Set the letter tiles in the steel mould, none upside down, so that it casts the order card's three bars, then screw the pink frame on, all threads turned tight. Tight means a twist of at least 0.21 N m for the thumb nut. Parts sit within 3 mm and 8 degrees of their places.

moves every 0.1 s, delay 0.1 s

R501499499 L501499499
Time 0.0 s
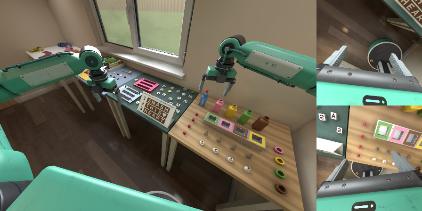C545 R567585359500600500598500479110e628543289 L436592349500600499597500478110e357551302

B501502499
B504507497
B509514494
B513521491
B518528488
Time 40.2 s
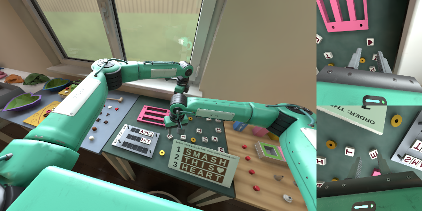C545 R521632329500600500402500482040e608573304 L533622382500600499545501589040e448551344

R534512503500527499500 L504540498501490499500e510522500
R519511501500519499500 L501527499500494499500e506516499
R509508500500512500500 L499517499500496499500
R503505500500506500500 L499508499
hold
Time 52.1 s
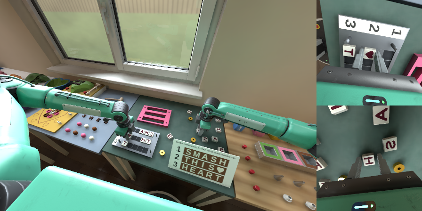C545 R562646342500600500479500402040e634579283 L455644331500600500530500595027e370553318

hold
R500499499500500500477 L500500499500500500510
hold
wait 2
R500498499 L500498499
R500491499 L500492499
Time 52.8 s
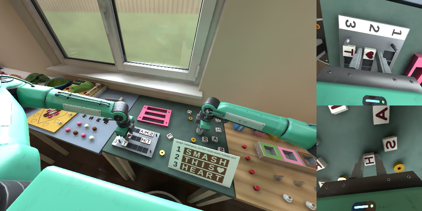C545 R562646342500600500479500402027e634579283 L455644331500600500530500595037e370553318

R498482499 L500483500501500500503
R487475499501501500500 L500472505
R473472498 L498464513500500500500e496483494
R455473495500501500500 L496459529
R442477492499502500500e466491533 L495459542
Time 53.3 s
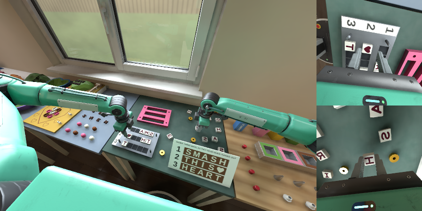C545 R556637342500600501478501402027e632575286 L454634333500600500530500595040e368549315

R435481488 L494463550
R435484485500502500500 L494467553
R436487480 L494470555e512488509
R437488477500501500500 L494471556
R438489473500501500500 L493473557
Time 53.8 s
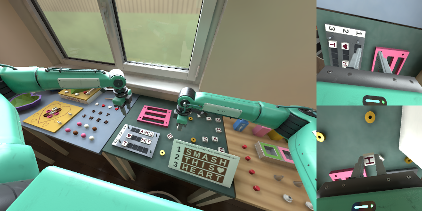C545 R525628335500600500475500403027e612572302 L451616359500600500530500595040e371542316

R439491471500502500500 L493476555
R440493468 L494480548e521493515
R442496465500501501500 L496484538
R446503462501502501500 L498488525
R452512462 L499492515
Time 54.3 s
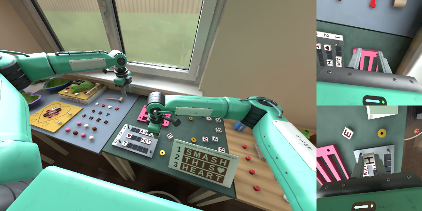C545 R493624320501600500473500404027e586572313 L448605385500600499530500595040e380538322

R470524475500501500500 L500496507
R489532489
R500529498
R502519500
R501509499
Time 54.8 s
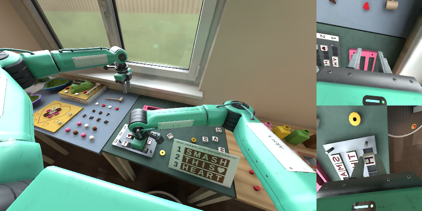C545 R480636309501600500471500404027e573579315 L448603390500600500530500595040e382538324

hold
hold
hold
hold
hold
R501499500
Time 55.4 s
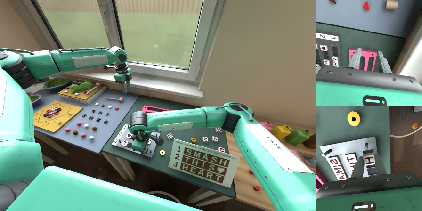C545 R480638309500600500471500404027e573581315 L448603390500600500530500595040e382538324

R502499500 L501498498
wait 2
L501499499
hold
R500500499
R501502499
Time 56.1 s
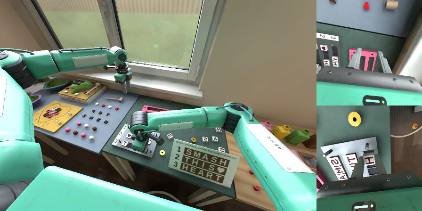C545 R480638310500600500471500404027e573581315 L448603390500600500530500595040e382538324

R501505499
R501509499
R501510498
R501510498
R500507499
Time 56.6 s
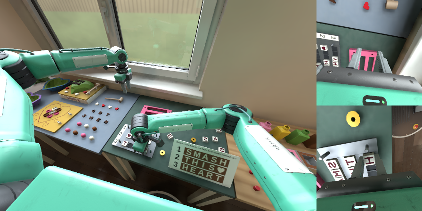C545 R480642309500600500471500404027e573582314 L448603390500600500530500595040e382538324

hold
hold
hold
R501500499500500500510
hold
hold
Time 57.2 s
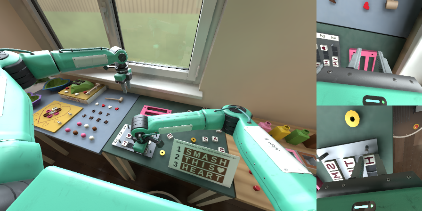C545 R480644309500600500471500404036e573583314 L448603390500600500530500595040e382538324

hold
R501496499
R501488499
R503477503500500500503
R508468509
R520467519500499500500
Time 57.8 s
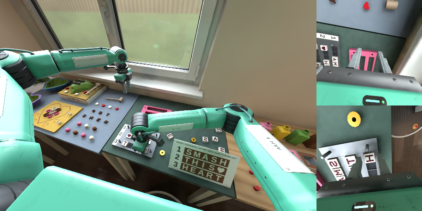C545 R481639310500600500471500404040e574581315 L448603390500600500530500595040e382538324

R534472530500498500500
R546481536500497501500
R554490535500497501500
R558498530500498500500
R560503525500498500500
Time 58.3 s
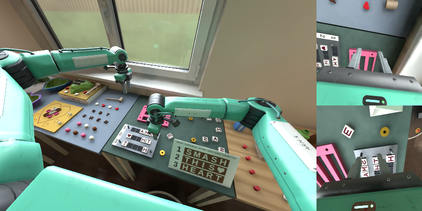C545 R498627325499600500475500403040e591573312 L448603390500600500530500595040e382538324

R562506519501497500500
R564508513
R564510506500498499500
R565511500500498499500
R564511494500497500500
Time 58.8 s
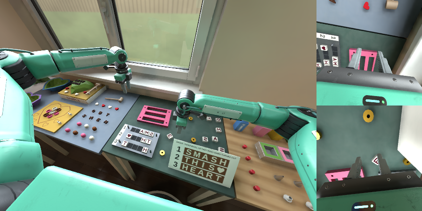C545 R530631335500600500479500402040e617573299 L448603390500600500530500595040e381538324

R564511489500497500500
R558510485
R547509484500499500500
R533506485500498500500
R521503489
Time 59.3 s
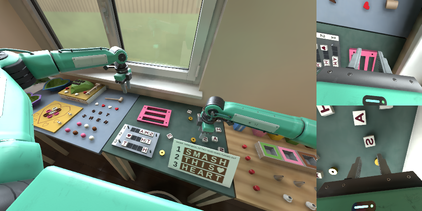C545 R560637330499600500482500402040e638574279 L447603390500600500530500595040e381538324

R511501494500499499500
R504501497
hold
R500499499
hold
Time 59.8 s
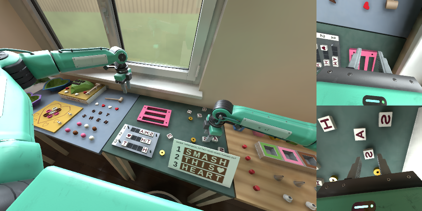C545 R566638327500600500484500401040e642574273 L448603390500600500530500595040e381538324

R500504499
R500513499e498503502
R500519499
R501517499
R500512499
R500506499
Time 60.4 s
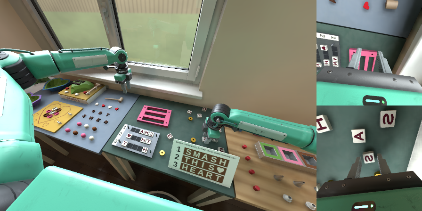C545 R566645327500600500484500401040e642576274 L448603390500600500530500595040e381538324

R500502499500500500477
hold
hold
hold
R500495499
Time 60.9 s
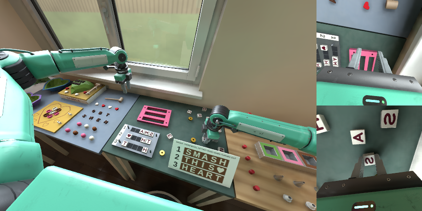C545 R566646327500600500484500401027e642577274 L448603390500600500530500595040e381538324

R500487499
R493478500500501500500
R480473502500502500500
R462474505500502500500
R446479507500502500500
